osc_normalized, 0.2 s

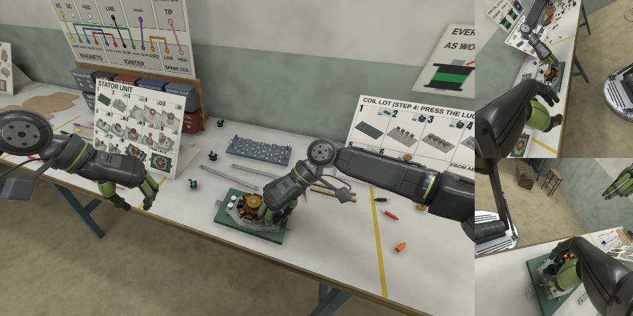R 447 -68 866, 1 1 -100, -43 90 1, 31, tips 15 24 124, 24 70 125, 6 70 125, -10 41 65, -22 39 59. L 360 253 1005, -1 1 -100, -36 93 1, 24, tips 15 -27 124, 24 -66 125, 6 -66 126, -10 -41 66, -21 -39 60. Base. Head 6 41. Camera 106 9 1381, 75 7 -66, 10 -100 0

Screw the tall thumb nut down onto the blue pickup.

[-0.005, -0.001, -0.004, -0.004, -0.003, 0.625, 0.34, 0.000, 0.000, 0.000, 0.000, 0.000, 0.000, 0.000, 0.000, 0.000, 0.000, 0.000, 0.000, 0.000, 0.000, 0.000, 0.000, 0.000, 0.000, 0.000, 0.000, 0.000, 0.50, 0.000, 0.000, 0.000, 0.000, 0.000, 0.000, 0.000, 0.000, 0.000, 0.000, 0.000, 0.000, 0.000, 0.000, 0.000, 0.000, 0.000, 0.000, 0.000, 0.000]
